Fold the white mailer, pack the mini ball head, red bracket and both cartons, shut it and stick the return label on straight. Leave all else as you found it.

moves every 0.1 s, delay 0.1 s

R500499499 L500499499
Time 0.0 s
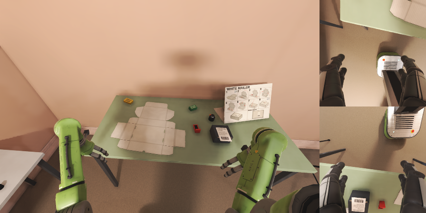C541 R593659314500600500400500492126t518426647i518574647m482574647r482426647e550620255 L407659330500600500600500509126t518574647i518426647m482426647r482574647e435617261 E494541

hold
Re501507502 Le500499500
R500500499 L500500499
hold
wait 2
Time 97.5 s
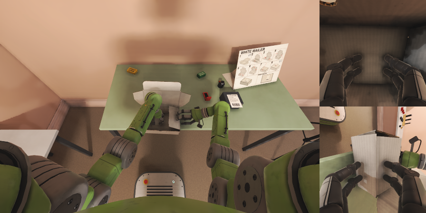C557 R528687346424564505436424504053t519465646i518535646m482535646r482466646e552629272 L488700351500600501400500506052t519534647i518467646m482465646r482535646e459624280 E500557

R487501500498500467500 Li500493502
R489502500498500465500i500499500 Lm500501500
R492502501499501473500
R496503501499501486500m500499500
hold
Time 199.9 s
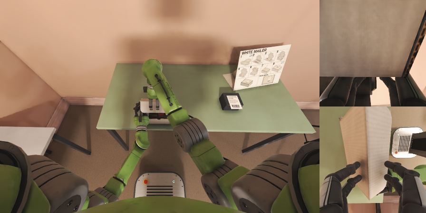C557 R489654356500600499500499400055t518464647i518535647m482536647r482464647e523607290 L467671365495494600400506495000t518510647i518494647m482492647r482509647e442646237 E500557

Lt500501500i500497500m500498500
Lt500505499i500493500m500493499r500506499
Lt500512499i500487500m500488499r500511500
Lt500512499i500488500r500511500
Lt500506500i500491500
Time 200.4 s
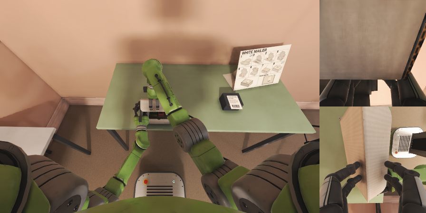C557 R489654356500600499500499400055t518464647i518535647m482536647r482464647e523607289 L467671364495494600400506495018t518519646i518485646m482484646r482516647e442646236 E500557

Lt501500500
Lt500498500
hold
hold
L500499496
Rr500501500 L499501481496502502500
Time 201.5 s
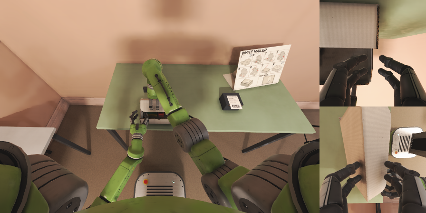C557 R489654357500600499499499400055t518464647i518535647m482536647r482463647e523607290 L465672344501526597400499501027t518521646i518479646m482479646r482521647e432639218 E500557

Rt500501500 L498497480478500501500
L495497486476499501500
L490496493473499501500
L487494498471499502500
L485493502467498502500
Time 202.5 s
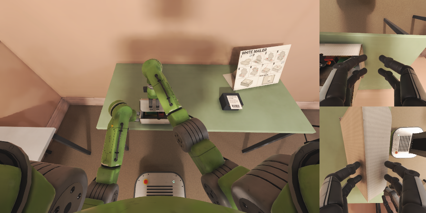C557 R489654356500600499500499400055t518464647i518535647m482536647r482465646e522607289 L452670343504597525400504503027t518521646i518479646m482479646r482521647e446630249 E500557

Rr500501500 L502511521483504473500
L506514523486504469500
L508516523488504468500
L508516521490503470500
L508516513493502480500
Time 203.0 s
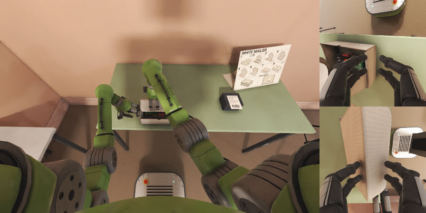C557 R489654356500600499499499400055t518464647i518535647m482536647r482465646e523607289 L457678354554584500416554503027t518521646i518479646m482480646r482521647e440624276 E500557

R501501499 L508517506497500490500
R501507499500501501500 L506515501499500496500
R501514500 L504511498
R502518503503501500500r500500501 L502506499m500499501
R502518505505501500500 Lm500499501e501488501
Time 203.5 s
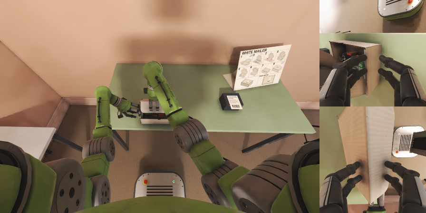C557 R489659358500600502498502400055t518464647i518536647m482536647r482465646e523609290 L459683355560580499420560503028t518521646i518478646m482478646r482521647e438625281 E500557

R501518506504500500500 Le501489501
R501515506m500499500
R501509504 Li500502500
R502505501
hold
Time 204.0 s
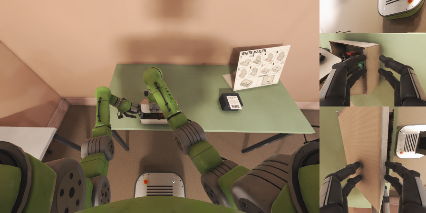C557 R489665360500600504498504400056t518464647i518536647m482537647r482465647e523613289 L459684355560580499420560503028t518521646i518477647m482478647r482521647e438623282 E500557

Li500503500m500501501
R501503499502500500500m500498500
R501509496506500500500i500499500r500499500
R502514492511500500500 Li500504500
R502516490513500500500t500499500 Lm500501500
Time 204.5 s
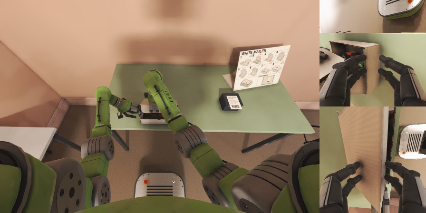C557 R489668358500599515498515401056t518464647i518536647m482536647r482464647e525618284 L459684356560580499420560503028t518521646i518478647m482478647r482521647e438623282 E500557

R501516490513500500500 Li500504499
R502516490513500500500i500498500m500498500r500501500 Lm500501500
R502514490512500500500t500501500 Li500504499
R502510493507500499500 Lm500501500
Rt500506499i500494499m500494499r500508499
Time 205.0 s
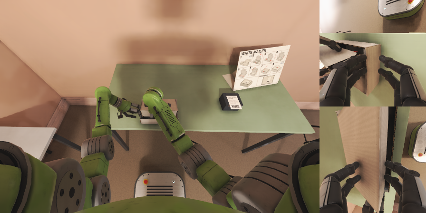C557 R489673355501594533499533406058t518461647i518535647m482535647r482461647e529627271 L459684356560580499420560503028t518521646i518478647m482479647r482521647e438623282 E500557

R501502499500500500500t500509499i500492499m500492499r500512498 Li500505499
Lm500502500
hold
R502502498t500507499i500496499r500510499
hold
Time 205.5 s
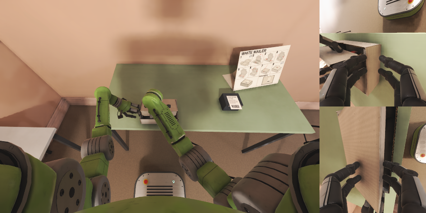C557 R489673355501594534499534406052t518463647i518531646m482531646r482463646e529628270 L459684355560580499420560503028t518521646i518478647m482479647r482521647e438623282 E500557

Li500506499
Rt500505499i500499499m500498499r500508499
R501507497t500504500i500501500m500500499r500506500
R500513495497501500500t500503500i500502500m500501500r500504500 Li500506498
R500514495490501500500t500502500m500502501r500503500 L504505500i500506498
R500512496481500500500i500501501 L504505500
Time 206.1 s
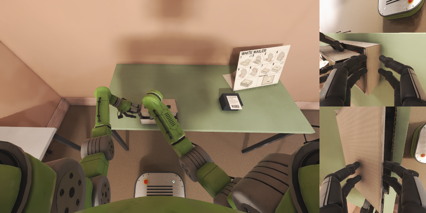C557 R489676354501595532498532405053t518463647i518533646m482533646r482463646e529627272 L459683356560580499420560503027t518521646i518479647m482480647r482521647e438623282 E500557

R500513498476500500500i500499500m500498500 L501499500
R500516499475500500500t500506499i500494499m500493498r500510499 L497491500
R501510500483500500500t500507499i500489498m500489498r500513499 L490482501m500500499
R502504499492500500500t500499500i500501500m500500499r500503501 L485476499i500498501m500499500
Rm500503500 L481473498i500496501
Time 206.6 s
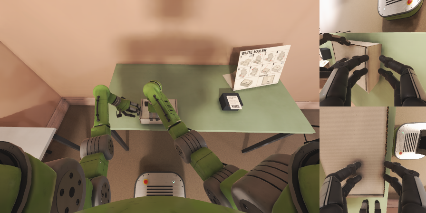C557 R488680352500600500497500400048t518468646i518532646m482532646r482468645e524620284 L456679355559581498419559502022t518521646i518484645m482480646r482521647e437620281 E500557

Rt500496501i500505501m500505501 L481473498
Rm500503500r500495501 L487482500i500497501m500499500
Ri500501500m500501500 L495493500
Rr500495501
hold
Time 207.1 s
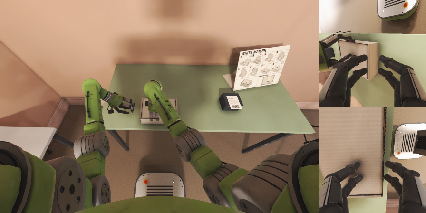C557 R488680353500600499497499400055t518464647i518536647m482536646r482467646e524620285 L449670356559581499419559502026t518521646i518479647m482479647r482521647e435617283 E500557

R501500499500500500500r500494501
L501499499
Rr500494501
Rr500494501
hold
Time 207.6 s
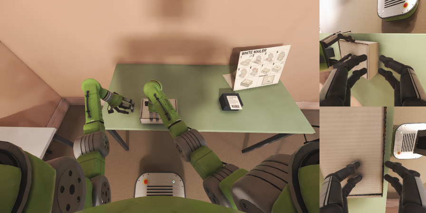C557 R488680352500600499498499400056t518464647i518536647m482536646r482465646e524620284 L449670355559581498419559502027t518521646i518479647m482479647r482521647e435616283 E500557

R501492500t500505500i500495500m500495500r500503501
R503476500500501500500r500505500
R510467500499506502500t500505500i500495500r500508499
R525474499496515504500t500505500i500495500m500495500r500506499
R541486499493525506500t500505500i500495500m500495500r500505500
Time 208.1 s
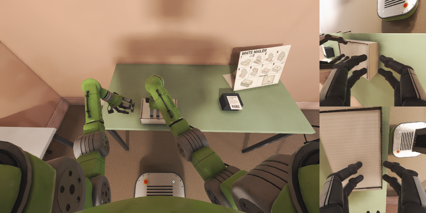C557 R495670352495600496483496402043t518471647i518530647m482530646r482471646e527616284 L449670355559581498419559502027t518521646i518479647m482479647r482521647e435616282 E500557

R555497500491533508500t500501500i500499500m500499500r500501500
R562503500491538509500t500507498i500490498m500491498r500509498
R565506500490539509500t500501500i500498500m500499500r500501500
R564506499490539510500t500505499i500493499m500494499r500506499
R563506499490539510500t500498501i500502501m500502501r500498501
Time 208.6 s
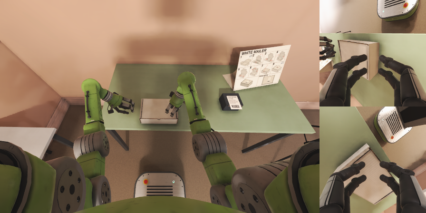C557 R523671352475596490432475431033t518475646i518524646m482525646r482475646e543615281 L449670355559581498419559502027t518521646i518479647m482479647r482521647e435616282 E500557

R563506498491539509500
R564506498491539509500r500497501
R563506498492539509500i500502500
R563506498495539510500
R562506497499538510500
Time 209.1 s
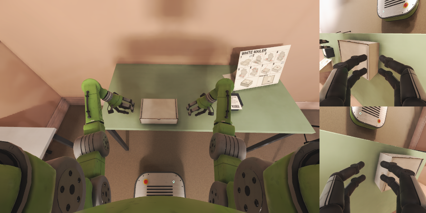C557 R556674352454589503411454496036t518474647i518526647m482526646r482474647e557614278 L449670355559581498419559502027t518521646i518479647m482479647r482521647e435616282 E500557

R561506496504538509500
R561506496507539509500
R561507496509540509500
R561507496510540509500
R560507497510539508500
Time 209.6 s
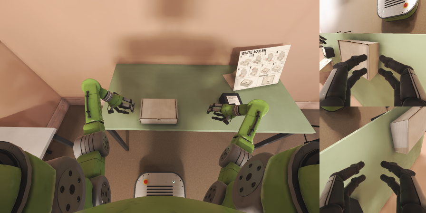C557 R588678351455577546438436546037t518474647i518526647m482526646r482474647e564620266 L449670355559581498419559502027t518521646i518479647m482479647r482521647e435616283 E500557

R559506497510539508500
R558506498510540508500
R558506498510540508500
R559507498510540508500
R548505498509533506500
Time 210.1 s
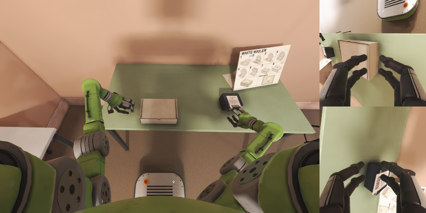C557 R620681351489561579490421560037t518474647i518527647m482526646r482474647e565625259 L449670356559581498419559502027t518521646i518479647m482479647r482521647e435616283 E500557

R525502499505519502500
hold
hold
R498499500
hold
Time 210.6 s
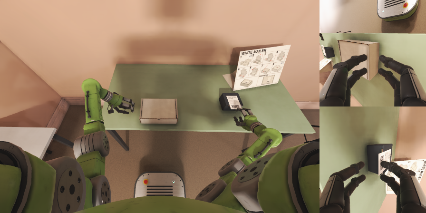C557 R627682350502557582501418557037t518474647i518527647m482526646r482474647e564627258 L449670355559581498419559502027t518521646i518479647m482479647r482521647e435616283 E500557

hold
R498499500
hold
hold
hold
R500502510t500505500i500495500m500495500r500505500
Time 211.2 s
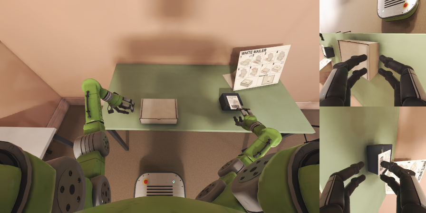C557 R627681351502557582501418557037t518474647i518527647m482526646r482474647e563627258 L449670355559581498419559502027t518521646i518479647m482479647r482521647e435616283 E500557

R501504519
R501504522t500506500i500495500r500505500
R501503520t500505500i500495500m500495500r500505500
R500501517t500505500i500495500m500495500r500505500
R499499515t500505500i500495500m500495500r500505500
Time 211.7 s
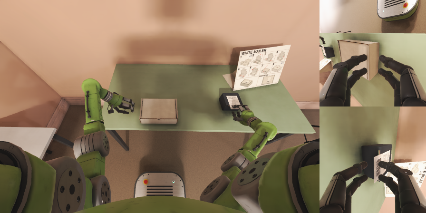C557 R627683361501557582501418557022t518482647i518520647m482520647r482481647e568626263 L449670355559581498419559502027t518521646i518479647m482479647r482521647e434616282 E500557

R499499509500500500500t500505500i500495500m500495500r500505500
Rt500505500i500495500m500495500r500505500
Rt500505500i500495500m500495500r500505500
Rt500505500i500495500m500495500r500506500
Rt500505500i500495500m500495500r500506500
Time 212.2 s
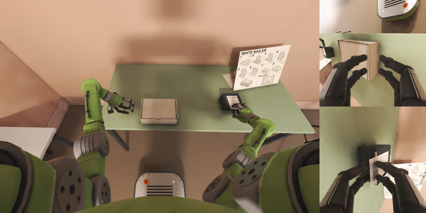C557 R627683364501557582501418557007t518489647i518513647m482513647r482488647e569626265 L449670355559581498419559502027t518521646i518479647m482479647r482521647e434616283 E500557

Rt500505500i500495500m500495500r500506500
Rt500505500i500495500m500495500r500506500
Rt500503498i500496498m500496498r500504498
Rt500509496i500487494m500488494r500511494
Rt500513492i500479488m500479488r500518489
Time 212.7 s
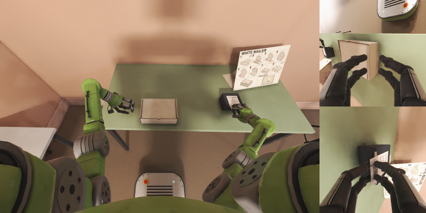C557 R627683364502557582501418557000t518494646i518509647m482509647r482494646e569626265 L449670356559581498419559502027t518521646i518479647m482479647r482521647e435616283 E500557

Rt500515492i500477487m500477488r500520489
R500500497r500518490
R500497492t500513494
R499492487t500512494
R499486481
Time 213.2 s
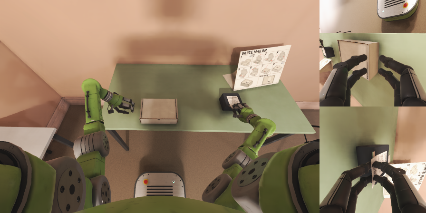C557 R627681362502557582501418557000t519496645i518508646m482508646r482496645e568626263 L449670355559581498419559502027t518521646i518479647m482479647r482521647e434616282 E500557

R499478481
R500470482i500479489
R500464483
R500461483
R499462483
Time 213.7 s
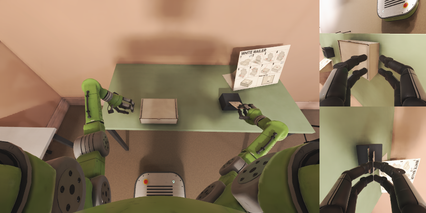C557 R627664352502557582501418557000t519496645i518507645m482507646r482496645e563623258 L449670356559581498419559502027t518521646i518479647m482479647r482521647e435616283 E500557

R500474488
R500489495
Rr500516492
hold
hold
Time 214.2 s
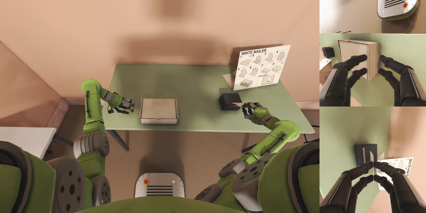C557 R627660350502557582501418557000t519496645i518507645m482507645r482496645e562621256 L449670356559581498419559502027t518521646i518479647m482479647r482521647e434616283 E500557

hold
R476497513 L514495517500500517500t500506500i500494500m500494500r500506500
R453496526 L530491535500500535500i500493500m500493500
R441496532 L539486545501499544500m500494500
R441497531 L537487542502499541500
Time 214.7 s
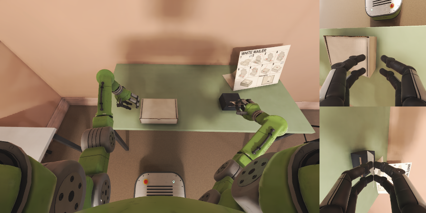C557 R612659359502558582501418558000t519496645i518507645m482507645r482496645e555622255 L458668367523597498403523502038t518527646i518473647m482473647r482527647e445613292 E500557

R440498528 L525490527502499526500
R438498525 L511495510502500511500
R437497522 L500498499
R435497521
R435498521
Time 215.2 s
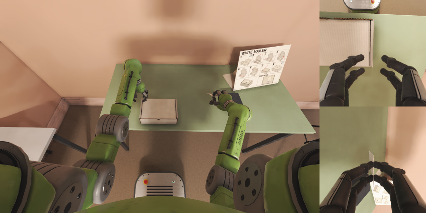C557 R580658373502557582501418557000t519496645i518507645m482507645r482496645e547621251 L463666374500600500400500502039t518527646i518472647m482472647r482527647e453609297 E500557

R437499521
R438501517
R439500511
R439499498
R439498487
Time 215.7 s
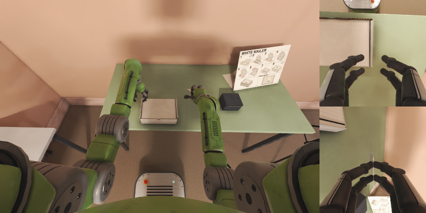C557 R547658380502557582501418557000t519496645i518507645m482507645r482496645e544620251 L463666374500600500400500502039t518527646i518472647m482472647r482527647e453609297 E500557

R439499476
R440499471
R441500469
R441500469
R441500469m500479488r500516492
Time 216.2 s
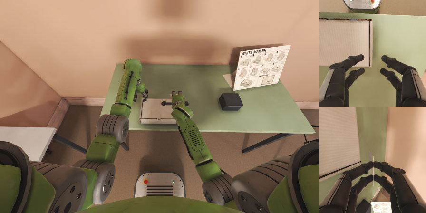C557 R516658367502557582501418557000t519496645i518507645m482507645r482496645e545620245 L463666374500600500400500502039t518527646i518472647m482472647r482527647e453609298 E500557

R445500471
R465499481
R487500492
hold
hold
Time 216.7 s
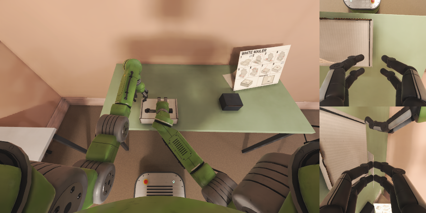C557 R500658359502557582501418557000t519496645i518507645m482507645r482496645e545621245 L463666374500600500400500502039t518527646i518472647m482472647r482527647e453609298 E500557

hold
hold
L499500500
R501500499
hold
